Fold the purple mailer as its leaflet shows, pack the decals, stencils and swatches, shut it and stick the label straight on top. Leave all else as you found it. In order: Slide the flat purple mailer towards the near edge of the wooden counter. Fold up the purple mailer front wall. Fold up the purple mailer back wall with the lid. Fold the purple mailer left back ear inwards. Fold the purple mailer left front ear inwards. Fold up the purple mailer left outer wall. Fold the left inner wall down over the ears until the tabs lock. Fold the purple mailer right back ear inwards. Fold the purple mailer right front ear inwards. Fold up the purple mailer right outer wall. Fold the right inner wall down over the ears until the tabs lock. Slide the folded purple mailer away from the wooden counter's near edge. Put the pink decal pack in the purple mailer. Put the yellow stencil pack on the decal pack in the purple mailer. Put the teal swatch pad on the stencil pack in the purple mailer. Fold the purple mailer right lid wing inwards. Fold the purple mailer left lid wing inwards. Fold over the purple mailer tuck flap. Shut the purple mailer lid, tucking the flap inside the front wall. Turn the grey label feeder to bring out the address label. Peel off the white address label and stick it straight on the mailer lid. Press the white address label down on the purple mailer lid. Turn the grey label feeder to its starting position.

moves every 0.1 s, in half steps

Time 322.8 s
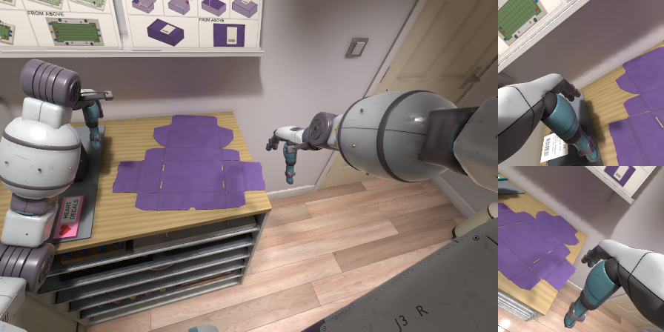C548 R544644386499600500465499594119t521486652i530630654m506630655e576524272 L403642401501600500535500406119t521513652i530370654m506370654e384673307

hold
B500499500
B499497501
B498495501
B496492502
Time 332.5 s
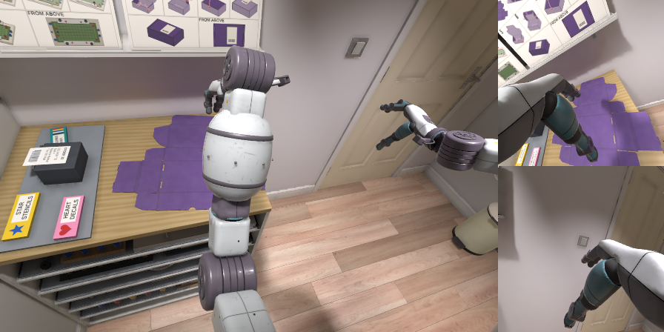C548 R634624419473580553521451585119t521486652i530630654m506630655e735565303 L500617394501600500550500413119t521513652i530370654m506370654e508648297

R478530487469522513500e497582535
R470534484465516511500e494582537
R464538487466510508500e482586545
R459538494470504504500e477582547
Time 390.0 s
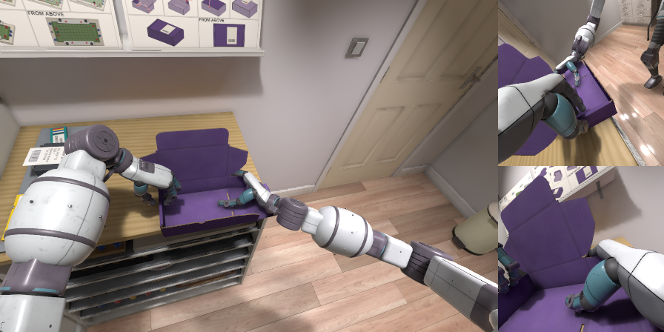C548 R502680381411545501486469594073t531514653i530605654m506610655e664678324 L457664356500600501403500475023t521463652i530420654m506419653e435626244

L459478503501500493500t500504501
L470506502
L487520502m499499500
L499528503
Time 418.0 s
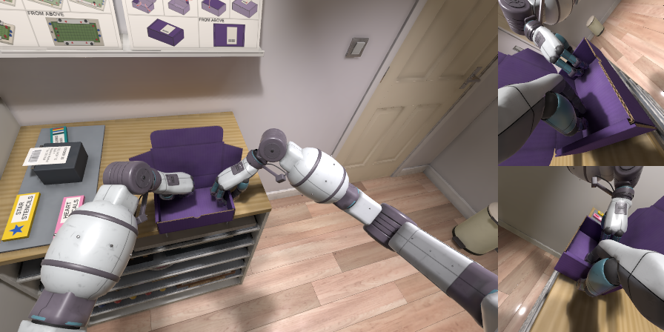C548 R508681374499600500403499474004t521555652i530579654m506580653e631662345 L466680374484593534409500457012t521458653i530426654m506426654e438640237

R477506579 L475502575500498500500e526488570
R474506587500498500500t503521491i499487496 L472502583500496500500m500499500e531488576
R474506587 L472502583e535484579
R478506581502498499500 L476500577
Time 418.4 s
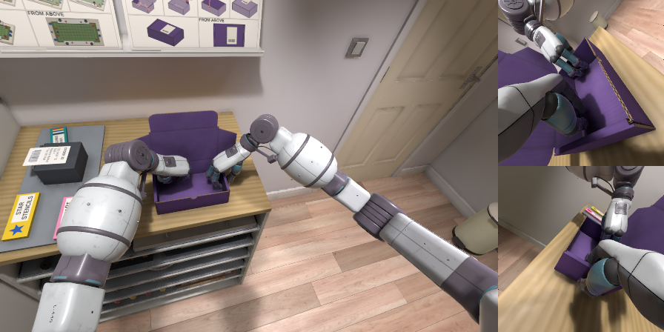C548 R504681390499600499404499472004t521555652i530579654m506580653e621655350 L461680389484593533410500456012t521458653i530426654m506426654e445637254

R481506570 L478498567501498502500
R485506550 L484502548501496502500
R491506531 L490502530
R496506515 L494500514
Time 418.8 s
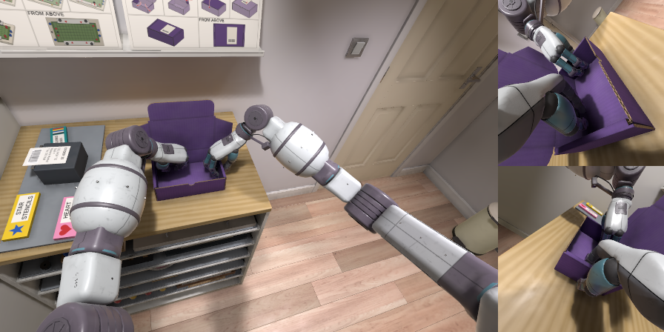C548 R500680404500600499404499471004t521555652i529579653m506580653e612649352 L457680402484593533411500455012t521458653i530426654m506425654e451634265

L497500504
R500506500502500499500
Rt504521491m501491497
hold
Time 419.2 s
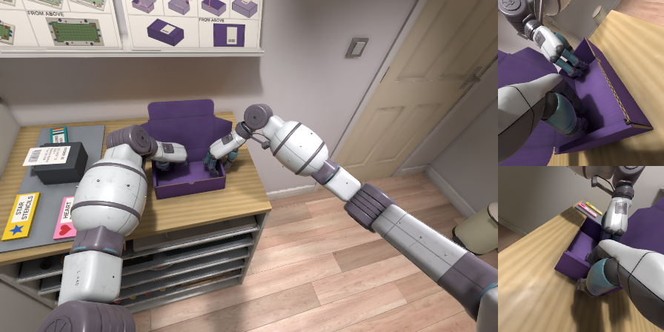C548 R499680404499600499404499471004t521555652i529579653m506580653e612649352 L457680402483593533411500455012t521458653i530426654m506425654e451634265

hold
L498500501
hold
hold
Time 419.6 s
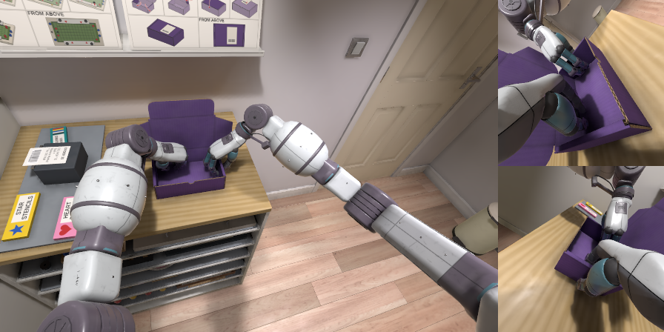C548 R499680404499600499404499471004t521555652i529579653m506579653e612649352 L457680402483593533411500455012t521458653i530426654m506425654e451634265

hold
Rt502511496i500494498m500496498 L505482484t500504500i500496500m500497500
Rt499500500i500499500m500499500 L511462468t500507500i500493500m500493500
Rt500499500i500501500m500501500 L511440463t500510500i500490500m500491500
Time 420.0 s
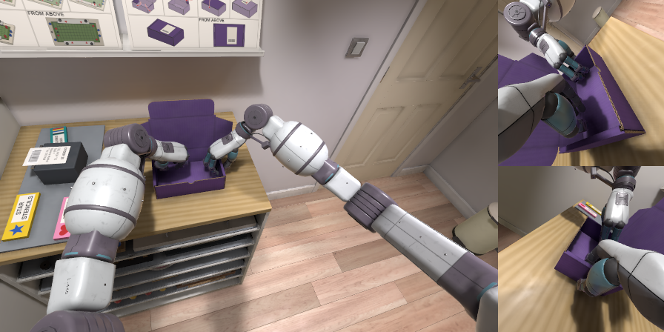C548 R499680404499600500404499471006t521553652i530579654m506580653e612649352 L458674398482593534411500455022t521463653i530421654m506420654e448634261

R499506498 L511426468t500511500i500490500m500490500e471474474
R493500499t500500499i500501500m500501500 L506420477499498498500t500511500i500489500m500490500e472466480
R487492497t500500499i500502500m500501500 L503426479498494496500t500509499i500491500m500491500
R491472496t500495500i500506500m500505500 L494450479496486493500t500506500
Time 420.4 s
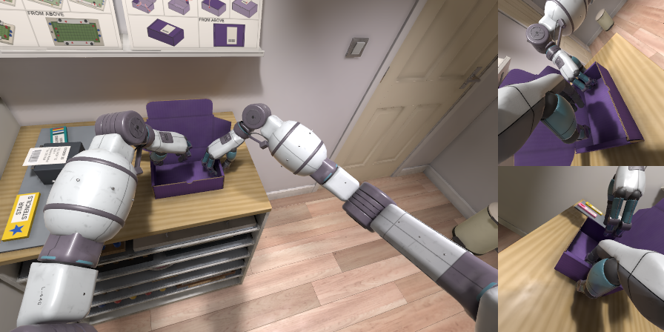C548 R498679404500600499404500471009t521552652i530582654m506582653e611648352 L459658392482593532413500451048t521476653i530408654m506408654e442628256

R496448497t500485501i500510501m500509501 L484468477496480493500
R500440500t501481501i500508501 L479486475496474491500
R502442499t501486501i500503501 L475494477495470489500
R504446503m500500501 L474500479495468489500
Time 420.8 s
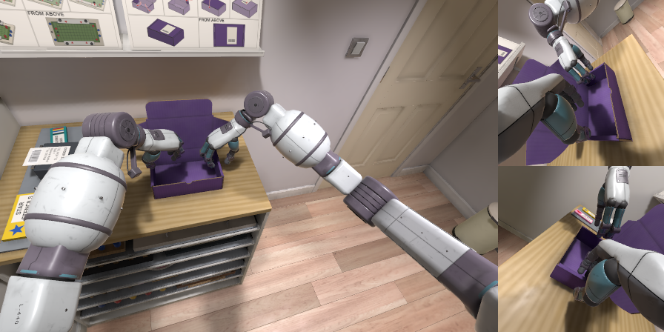C548 R498668404500600500404500471035t521535653i530590655m506590654e610644354 L455655387483595526423504437051t521478653i530407654m506407654e438627250

R507452505i500498500 L477500480496470491500
R520468513497500504500i500498500m500498500 L487500487497482495500
R532482520497500508500i500497500m500497500
R528498515i500497500
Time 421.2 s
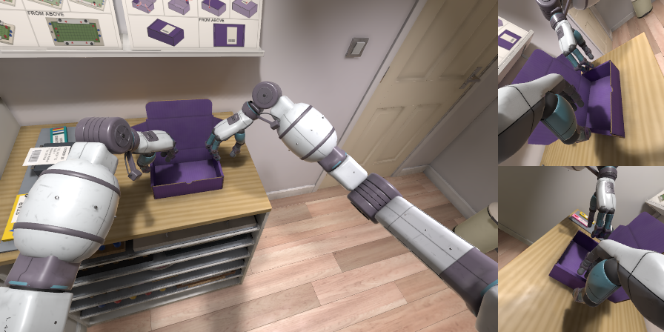C548 R503660407497600499404496471034t522533653i530587655m506587655e613642356 L451655384484596522433505426051t521478653i530407654m506407654e436627246

Ri500497500m500497500
Ri500498500m500497500
Ri500498500 L497502499
Ri500498500m500498500
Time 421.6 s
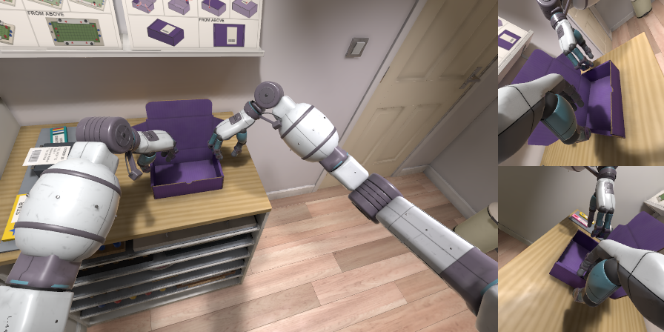C548 R503661407496600499404496471032t521532653i529585655m506584655e614642356 L451655384483596522433505426051t521478653i530407654m506407654e436627246

hold
R503498501
R504496498 L502500499
R503498496
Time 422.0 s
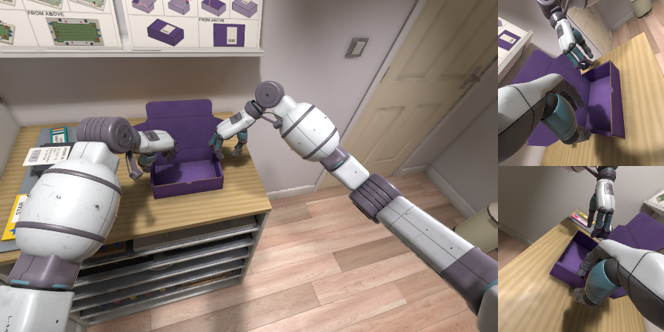C548 R504660407496600499404496471030t522533653i529583655m506583655e614642356 L452655384483596522433505426051t521478653i530407654m506407654e436627246

hold
L500500500
hold
hold
R497502499 L492500493498490496500t501503500i500497500m500497500
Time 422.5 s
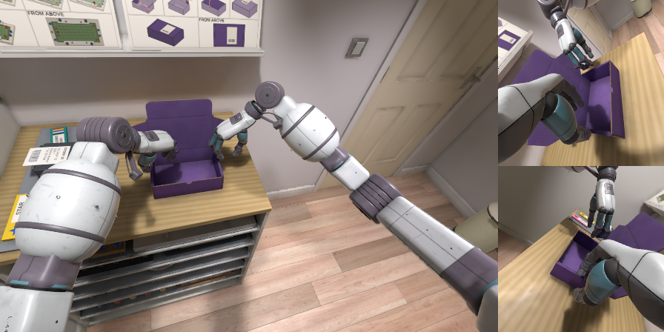C548 R504660407496600499404496471030t522533653i529583655m506583655e614642356 L452655384484596521433505426051t521478653i530406654m506407654e436627246

R493506499500502500500 L479498484496478493500t501506500i500493500m500493500
R490510498 L470498479496470491500t500509500i500490500m500490500
R489512496 L469498478496468491500t500509500i500491500m500491500e486492471
R493516499 L470498477496470491500i500495500m500495500e486490471
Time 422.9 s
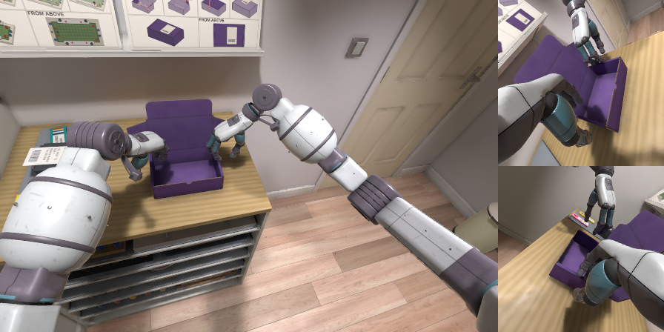C548 R501662406496600499404496472030t522533653i529583655m506583655e613643355 L446655379486598514452506413072t521488653i530396654m506396654e434627241

R498520501 L470496477496470491500
R501526502 L471500479496470491500
R503534501 L470500479496470491500
R503544501 L468502480493468490500
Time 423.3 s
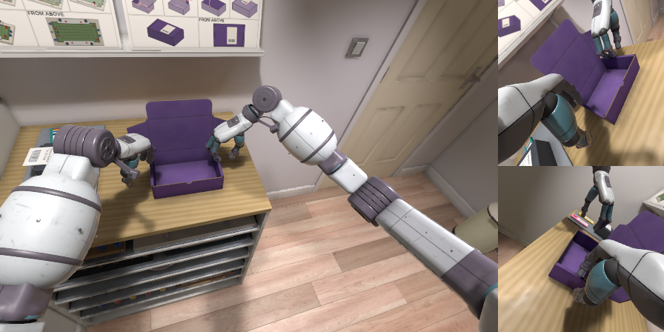C548 R501663406494600499404494472029t522533653i529582654m506583654e613643355 L439654374490599508474506404074t521489653i530395654m506395654e431626235

R504552503i501502501 L469502482493468490500
R504560503 L467502483496470491500
R506570504i501504502m500502501 L467502483496470491500
R506572504i501505502m499503502 L468504485493470490500
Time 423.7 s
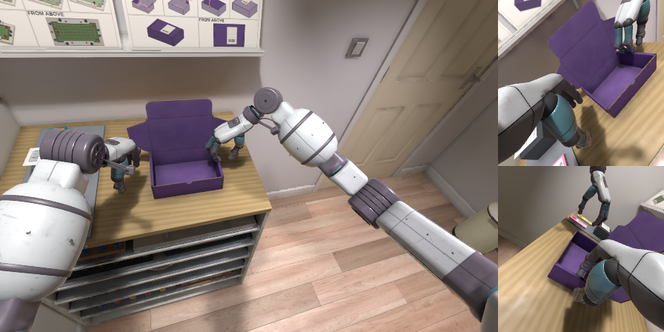C548 R501663406492600498404491472028t522533653i529580653m506581653e613645354 L434653369496600504495503400074t521489653i530395654m506395654e430625231

R506570504501500488500i501506503 L467504487493470490500
R506554504i501506503m499504502 L473504496495478494500
R506530504i501507503m499504503 L486504503
R504508503m500504503
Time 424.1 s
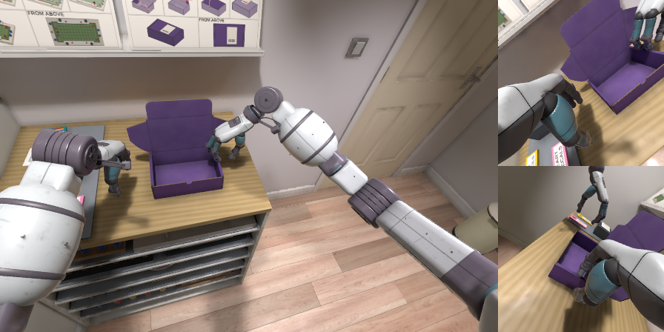C548 R501663406493600498404493473030t522533653i529583655m506584654e613645354 L429654366500600500511500401074t521489653i530395654m506395654e429625229

R502484499i502506502
R504460487i501504501e508478512
R508438471i500498499m500499500
R509452473i499496499m500498499
